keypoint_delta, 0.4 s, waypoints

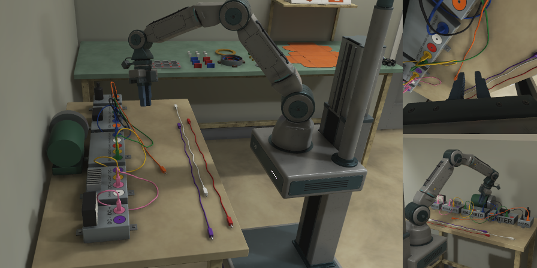R -170 616 1359, 11 93 -34, 53 24 81, 19. Base. Camera 1580, 2 48 88, 100 -5 0

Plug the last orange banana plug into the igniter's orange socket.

R520529399533477471547471461 B500500500
